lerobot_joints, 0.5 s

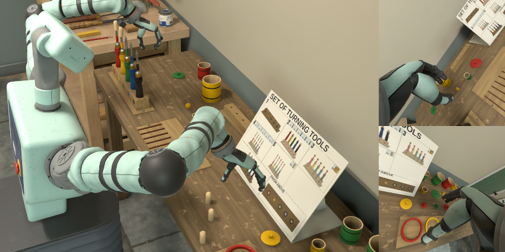R joints 133 88 -120 126 -134 92 -106, 463 -323 265, 0 0 -100, 78 -63 0, 81, tips 13 -10 103, 18 89 104, 3 90 105. L joints 79 107 -52 112 123 -77 40, 463 375 343, 0 1 -100, -98 21 1, 32, tips 12 -17 105, 20 -62 106, 5 -62 105. Torso joints 235. Base. Camera -58 -1162 1146, 33 74 -58, 91 -40 0
{"right_j1.pos": 133.2, "right_j2.pos": 88.4, "right_j3.pos": -120.3, "right_j4.pos": 126.1, "right_j5.pos": -133.9, "right_j6.pos": 92.2, "right_j7.pos": -106.3, "right_grip.pos": 100, "right_thumb_x.pos": 12.6, "right_thumb_y.pos": -10.4, "right_thumb_z.pos": 103.3, "right_index_x.pos": 17.8, "right_index_y.pos": 89.0, "right_index_z.pos": 104.3, "right_middle_x.pos": 3.4, "right_middle_y.pos": 89.6, "right_middle_z.pos": 105.3, "left_j1.pos": 79.3, "left_j2.pos": 106.9, "left_j3.pos": -52.2, "left_j4.pos": 111.7, "left_j5.pos": 123.2, "left_j6.pos": -77.2, "left_j7.pos": 40.2, "left_grip.pos": 40, "left_thumb_x.pos": 12.2, "left_thumb_y.pos": -16.9, "left_thumb_z.pos": 104.7, "left_index_x.pos": 20.4, "left_index_y.pos": -61.9, "left_index_z.pos": 105.6, "left_middle_x.pos": 5.5, "left_middle_y.pos": -62.0, "left_middle_z.pos": 105.0, "t1.pos": 235.1, "forward.pos": 0.0, "left.pos": 0.0, "turn_left.pos": 0.0}

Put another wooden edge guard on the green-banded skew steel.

{"right_j1.pos": 133.3, "right_j2.pos": 88.5, "right_j3.pos": -120.3, "right_j4.pos": 126.1, "right_j5.pos": -133.9, "right_j6.pos": 92.2, "right_j7.pos": -106.4, "right_grip.pos": 100, "right_thumb_x.pos": 12.6, "right_thumb_y.pos": -10.3, "right_thumb_z.pos": 103.3, "right_index_x.pos": 17.8, "right_index_y.pos": 89.0, "right_index_z.pos": 104.3, "right_middle_x.pos": 3.4, "right_middle_y.pos": 89.6, "right_middle_z.pos": 105.3, "left_j1.pos": 87.0, "left_j2.pos": 92.8, "left_j3.pos": -56.4, "left_j4.pos": 120.6, "left_j5.pos": 116.0, "left_j6.pos": -77.9, "left_j7.pos": 52.2, "left_grip.pos": 40, "left_thumb_x.pos": 12.4, "left_thumb_y.pos": -16.9, "left_thumb_z.pos": 104.7, "left_index_x.pos": 20.4, "left_index_y.pos": -61.9, "left_index_z.pos": 105.6, "left_middle_x.pos": 5.5, "left_middle_y.pos": -62.0, "left_middle_z.pos": 105.0, "t1.pos": 234.7, "forward.pos": 0.0, "left.pos": 0.0, "turn_left.pos": 0.0}
